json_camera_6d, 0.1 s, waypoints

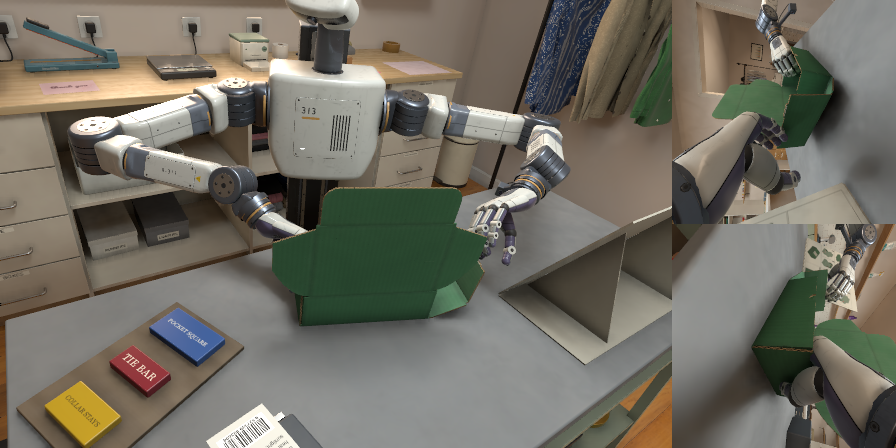R -71 114 802, 9 98 -20, 99 -6 14, 3, tips 6 40 122, 21 57 124, 4 59 124, -12 60 121, -27 62 109. L 294 58 826, -13 97 -21, 93 19 32, 49, tips 15 -15 124, 21 -79 125, 4 -79 125, -12 -80 122, -27 -82 109. Base. Camera 562, 10 -84 -54
{"right": {"position": [-0.071, 0.114, 0.802], "rotation": [-0.121, 0.206, 0.971, 0.989, -0.060, 0.136], "gripper": 0.003, "thumb": [0.006, 0.040, 0.122], "index": [0.021, 0.057, 0.124], "middle": [0.004, 0.059, 0.124], "ring": [-0.012, 0.060, 0.121], "little": [-0.027, 0.062, 0.109]}, "left": {"position": [0.294, 0.058, 0.826], "rotation": [-0.349, 0.151, 0.925, 0.928, 0.195, 0.318], "gripper": 0.049, "thumb": [0.015, -0.015, 0.124], "index": [0.021, -0.079, 0.125], "middle": [0.004, -0.079, 0.125], "ring": [-0.012, -0.080, 0.122], "little": [-0.027, -0.082, 0.109]}, "base": [0.000, 0.000, 0.000]}

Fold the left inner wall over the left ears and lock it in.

{"right": {"position": [-0.074, 0.124, 0.806], "rotation": [-0.127, 0.203, 0.971, 0.988, -0.065, 0.143], "gripper": 0.000, "thumb": [0.019, 0.072, 0.106], "index": [0.020, 0.042, 0.118], "middle": [0.004, 0.052, 0.121], "ring": [-0.012, 0.056, 0.120], "little": [-0.027, 0.060, 0.109]}, "left": {"position": [0.259, 0.055, 0.814], "rotation": [-0.347, 0.149, 0.926, 0.929, 0.192, 0.317], "gripper": 0.050, "thumb": [0.015, -0.014, 0.124], "index": [0.021, -0.079, 0.125], "middle": [0.004, -0.079, 0.125], "ring": [-0.012, -0.080, 0.122], "little": [-0.027, -0.082, 0.109]}, "base": [0.000, 0.000, 0.000]}
